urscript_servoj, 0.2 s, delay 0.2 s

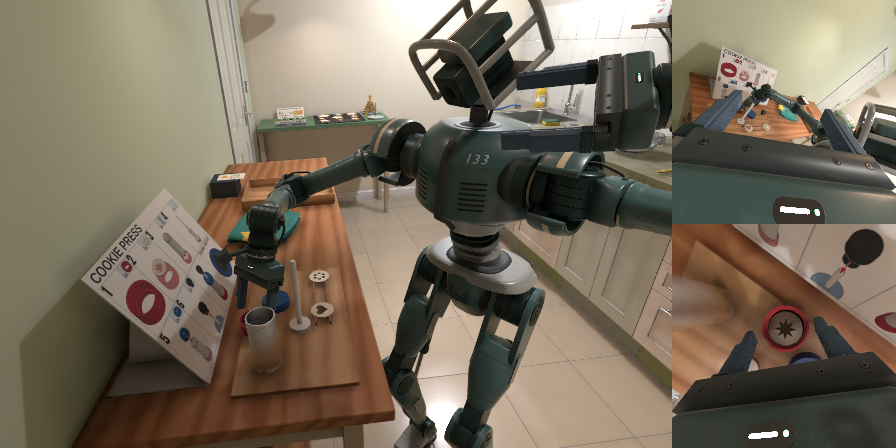R joints 64 40 -63 96 -120 86 36, 550 -188 55, 31 7 -95, 21 -98 0, 80. L joints 96 84 -50 109 -25 61 -8, 359 240 501, 32 -94 -12, -84 -34 42, 110. Torso joints 429. Base. Camera 817 449 582, -56 -70 -44, -76 65 -5
servoj([1.1118, 0.6960, -1.0961, 1.6692, -2.0968, 1.4973, 0.6312]) # right
rq_move(69) # right
servoj([1.6679, 1.4649, -0.8785, 1.8948, -0.4439, 1.0590, -0.1337]) # left
rq_move(0) # left
set_torso([0.429])
set_base([0.000, 0.000, 0.0000])

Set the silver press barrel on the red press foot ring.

servoj([1.2577, 0.6466, -1.1023, 1.5748, -1.9873, 1.6081, 0.3166]) # right
set_base([0.000, 0.000, -0.0001])
